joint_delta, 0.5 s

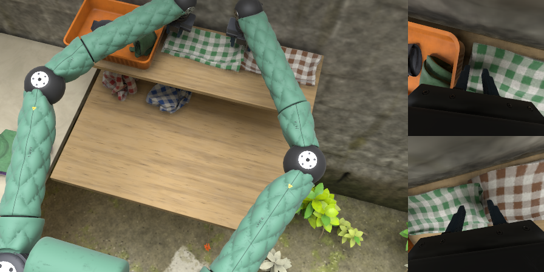R joints 103 25 -89 62 95 -91 37, 1020 -157 398, 14 7 -99, 1 -100 -7, 50. L joints 105 15 -96 58 88 -99 41, 1017 89 388, 13 24 -96, 2 -97 -24, 28. Torso joints 653. Base. Camera -19 -317 1705, 45 12 -89, 28 -96 1

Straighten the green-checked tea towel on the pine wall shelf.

R506502505504501492502500 L507498505500502491501500 B500500500
